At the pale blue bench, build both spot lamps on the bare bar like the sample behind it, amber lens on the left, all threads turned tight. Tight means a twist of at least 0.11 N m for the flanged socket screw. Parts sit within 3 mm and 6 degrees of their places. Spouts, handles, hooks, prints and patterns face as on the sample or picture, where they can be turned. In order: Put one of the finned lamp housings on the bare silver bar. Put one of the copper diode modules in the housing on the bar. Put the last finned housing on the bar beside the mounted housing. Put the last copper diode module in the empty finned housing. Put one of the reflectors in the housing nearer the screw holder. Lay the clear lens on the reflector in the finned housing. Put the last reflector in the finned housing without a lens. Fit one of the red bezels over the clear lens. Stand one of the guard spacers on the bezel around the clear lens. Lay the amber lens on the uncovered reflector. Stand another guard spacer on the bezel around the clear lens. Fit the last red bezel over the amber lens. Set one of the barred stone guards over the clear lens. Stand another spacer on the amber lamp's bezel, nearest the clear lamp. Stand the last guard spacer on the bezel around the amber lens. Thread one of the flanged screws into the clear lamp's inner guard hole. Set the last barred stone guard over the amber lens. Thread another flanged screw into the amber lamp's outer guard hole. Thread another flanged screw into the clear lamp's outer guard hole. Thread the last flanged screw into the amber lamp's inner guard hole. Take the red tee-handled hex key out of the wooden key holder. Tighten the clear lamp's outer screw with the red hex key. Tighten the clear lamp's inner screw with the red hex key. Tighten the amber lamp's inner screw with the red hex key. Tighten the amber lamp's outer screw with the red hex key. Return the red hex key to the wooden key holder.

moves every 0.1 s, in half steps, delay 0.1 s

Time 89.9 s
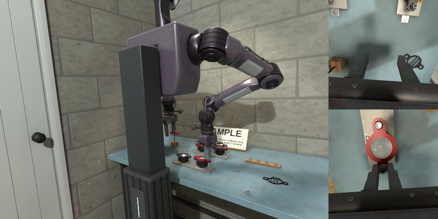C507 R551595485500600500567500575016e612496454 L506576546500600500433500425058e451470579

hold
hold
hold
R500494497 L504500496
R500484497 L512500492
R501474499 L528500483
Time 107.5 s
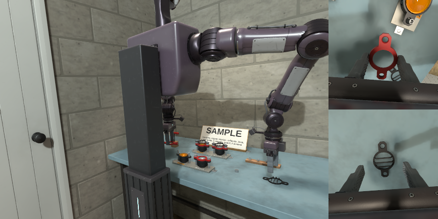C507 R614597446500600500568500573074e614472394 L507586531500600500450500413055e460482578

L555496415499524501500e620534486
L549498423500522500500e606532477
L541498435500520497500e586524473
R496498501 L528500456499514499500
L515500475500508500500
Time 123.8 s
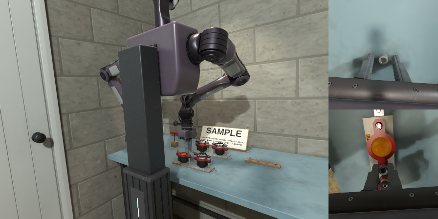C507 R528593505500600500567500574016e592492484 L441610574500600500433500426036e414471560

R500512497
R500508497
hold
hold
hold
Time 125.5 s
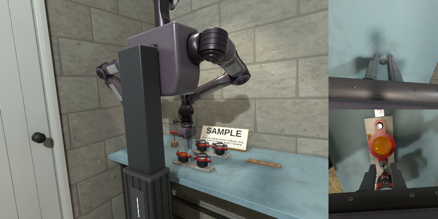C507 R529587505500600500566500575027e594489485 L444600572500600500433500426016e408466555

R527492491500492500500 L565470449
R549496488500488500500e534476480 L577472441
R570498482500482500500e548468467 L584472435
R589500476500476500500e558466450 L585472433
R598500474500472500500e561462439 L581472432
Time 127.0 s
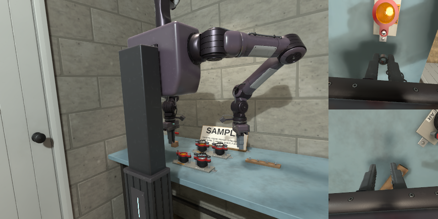C507 R600586488499600500504500600027e623471434 L510583521500600500433500426016e465491576

R597506476501472499500e501504456 L531500472e560508494
R595516476499472499500 L515498487e533498497
R590528478499472499500e498516489 L504498496
R585538480501474499500e497524497
R575544481501478499500e497524506
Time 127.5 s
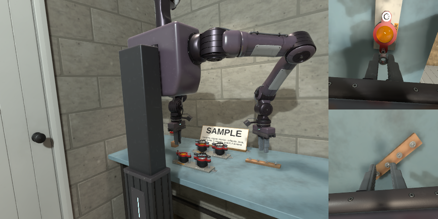C507 R626593482500600500478500598027e623474426 L515583517500600500433500426016e474492575

R557536486500482500500
R534524490500488500500
R516510497
R503502497
hold
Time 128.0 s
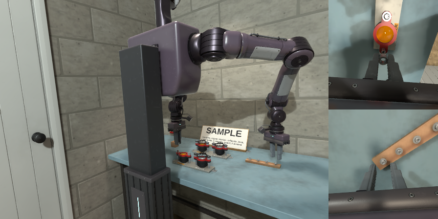C507 R636599480499600500469499595027e622476428 L515583517500600500433500426016e474492575

hold
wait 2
L497500500
R496498501 L494500503
R494498503
hold
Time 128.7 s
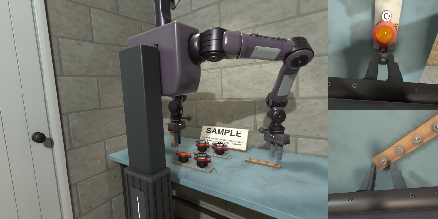C507 R636599480500600500469500595027e622477428 L515583518500600500433500426016e473492575

hold
hold
R497502497500500500497 L499516499
R496510498 L496530498
R496520498 L496534498
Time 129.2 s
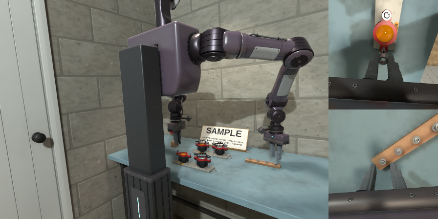C507 R636600480499600500469500595027e622477428 L514586517500600500433500426016e473494574

R496526498 L497532500
R496522498 L497526500
R497514500 L499518501
R497506500 L497516500
L497516497
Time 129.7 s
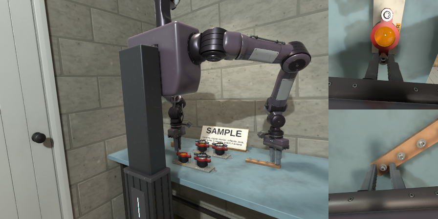C507 R635605480499600500469500595024e622480430 L514593518500600500433500426016e472497573

L499512499
L497506500
L497502500
hold
hold
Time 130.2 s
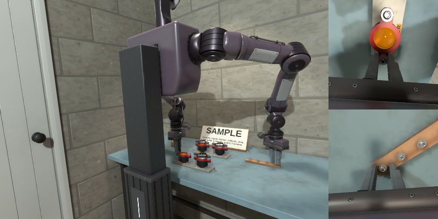C507 R635605480499600500469500595024e622480430 L514595517500600500433500426016e472497573

R499498499499500499484 L497498500500500500540
L497498500500500500540
L499500499500500500540
L499500499500500500540
L497500500500500500540
L497498500500500500540
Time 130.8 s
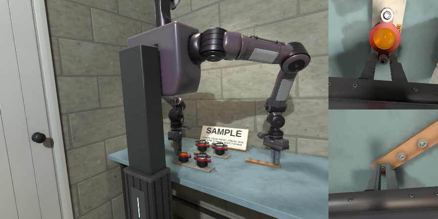C507 R635605480500600500469500595009e622480431 L514595517500600500433500426033e472498573

R497498500501500499497 L497498500500500500527
hold
R496498498500500500500
hold
R497496500 L497500500
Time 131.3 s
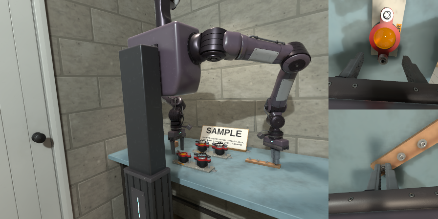C507 R635605480500600500469500595008e622480430 L514595517500600500433500426074e472497573

R500486500 L491500502500496500500
R497472500500498500500 L484500506500490500500
R487460501500490500500 L471500510500482500500
R474456502500478500500 L458500514500474500500
R457464506500458500500e502490490 L450498519501468499500
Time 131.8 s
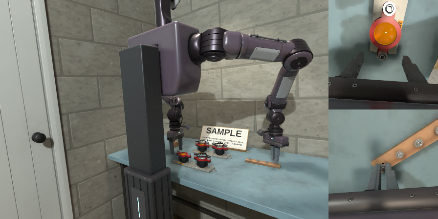C507 R634599480500600500464500593008e622476427 L510595519499600500441500419074e465497573

R437474511500438500500e501492499 L444498521500464497500
R421480515500422500500e502490511 L441500524499462499500
R413480517500412500500e501498513 L441500524500460500500e428472498
R407482517500408500500e501502518 L442500523500462500500e432470494
R407482517500406500500 L442500523500462500500e428468489
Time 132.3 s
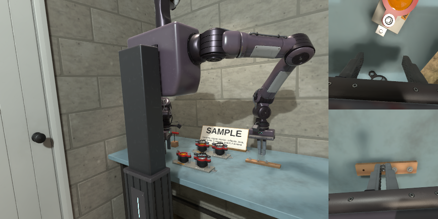C507 R614593484500600500413500549008e623474428 L495595525500600500473500404074e444490573

R409480515500406500500 L441500521500462500500
R409480515500406500500 L441500521500462500500
R407482514499406501500e496508544 L442500520500462500500
R409480515500406500500 L444502521500462500500
R409480515501406501500 L450506519500466500500
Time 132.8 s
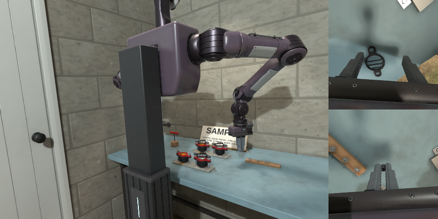C507 R589588488500600500407500462008e622474440 L479595532500600500510500400074e425481567

R409480515500408500500 L460510515500472500500
R410482514500408500500 L474510510500482500500
R410482514499406501500 L483506505500490500500
R410486514499406501500 L493502501
R409490515501408501500
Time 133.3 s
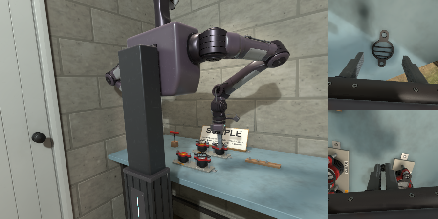C507 R564583493500600500472500404008e616473462 L471598535500600500529500404074e420477564

R410492514501408501500e445496591
R413496514500410500500
R423498510500420500500
R437498508501436501500
R459498505501458501500
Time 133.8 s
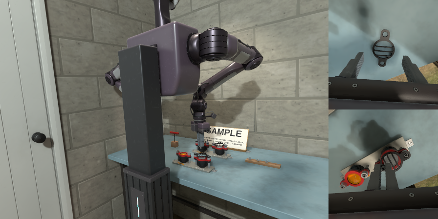C507 R543582497500600499547499412008e603472481 L471598535500600500529500404074e420477564

R479500500500476500500 L502498496
R493500498500490500500
hold
hold
hold
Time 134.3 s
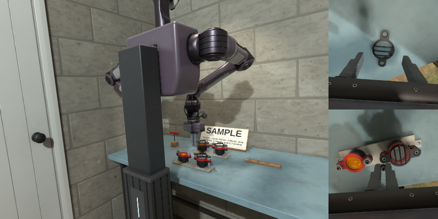C507 R537582498500600500565500424008e598472486 L471598535500600500528500404074e420477564

hold
R503500497 L500498494
hold
hold
hold
R502510496
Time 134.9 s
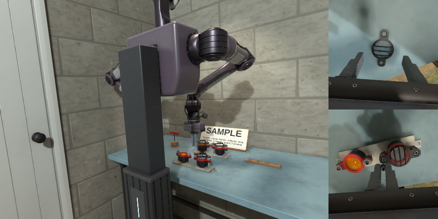C507 R537582498500600500565500424008e598472486 L471598535500600500528500404074e420477564

R503522494
R502528496
R500528497501498499500
R500524497
R500518497500500500500
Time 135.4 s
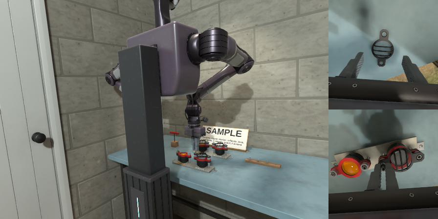C507 R537589498500600500565500424008e597477486 L471598535500600500528500404074e420477564

R500512497
R500508497
hold
hold
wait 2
R500500497500546500500
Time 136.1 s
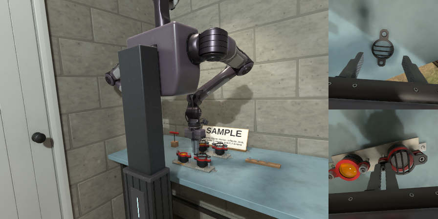C507 R537591498500600500565500424008e597478486 L471598535500600500528500404074e420477564

R500500497500592500500
R500500497500608500500
R501500499500610500500
R501500499500610500500
R501500499501610499500
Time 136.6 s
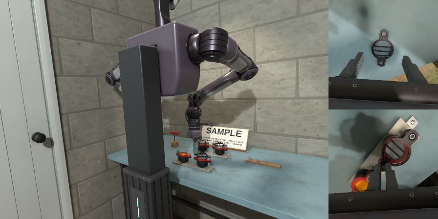C507 R537591497500600500485499401008e601488478 L471598535500600500528500404074e420477564

R500500500501610499500
R500500500500610500500
R500500500500610500500
R501500501501610499500
R501500501501610499500e501524480
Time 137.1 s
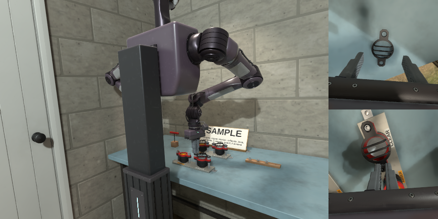C507 R537591497500600499411499454008e602495473 L471598535500600500528500404074e420477564

R503500500501610499500e500506494
R503500500501610499500e500502497
R503500500501610499500e500500500
R504500502501610499500e500494506
R504500502501610499500e500498503
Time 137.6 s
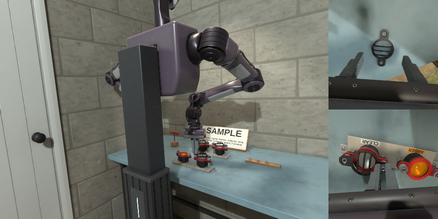C507 R537591497499600500422500562008e602498470 L471598535500600500528500404074e420477564

R504500502501608499500e500500503
R506500500500608497500e499502501
R504500499499610499500e500494506
R504500499501610499500e500500500
R504500499501610499500e500498503
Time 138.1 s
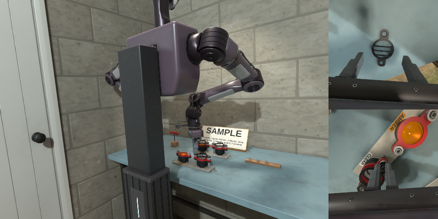C507 R537591497499600500514501599008e602499470 L471598535500600500528500404074e420478564

R504500499499610499500e499504499
R504500499499610499500e499500501
R506500497501610499500e500496503
R504500496501608499500e500494506
R503500497499608499500
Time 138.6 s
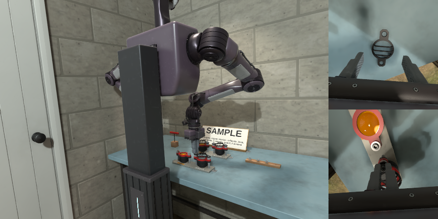C507 R537591498499600500593500538008e602499470 L471598535500600500528500404074e420478564

R503500497499610499500e497522484
R503500497501604499500
R503500497501564499500
hold
R503500497500502500500
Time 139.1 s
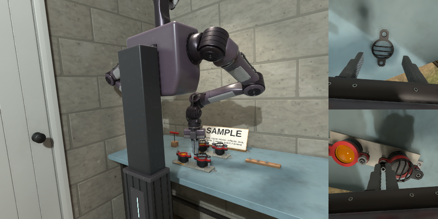C507 R537591498500600500591500459008e601503466 L471598535500600500528500404074e420477564

hold
R503500497500498500512
R502500496500494500500
R502498496500484500500
R502498496500448500500
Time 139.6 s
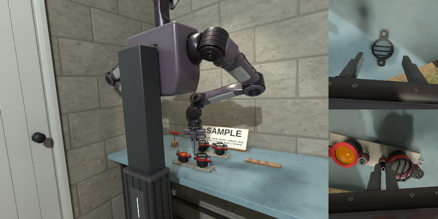C507 R537591498499600500593501463011e602503466 L471598535500600500528500404074e420477564

R500498497500408500500e501472528
R499498499501392499500
R499498499501392499500
R497498497500392500500e499468525
R499498496500390500500
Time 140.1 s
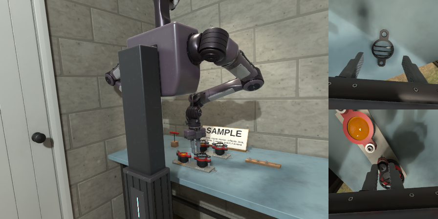C507 R537591498500600500584500555020e602495472 L471598535500600500528500404074e420477564

R500498497500390500500
R502500496500392500500e494462529
R500500497500392500500
R501498499500392500500
R500498497500390500500
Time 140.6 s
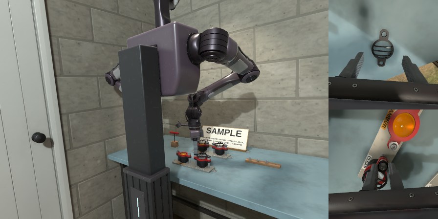C507 R537591498500600500496500600020e600486480 L471598535500600500528500404074e420478564

R500498497500390500500e486460529
R500500497500392500500
R500500497500392500500
R500498497500392500500e476458530
R500498497500392500500e486474518
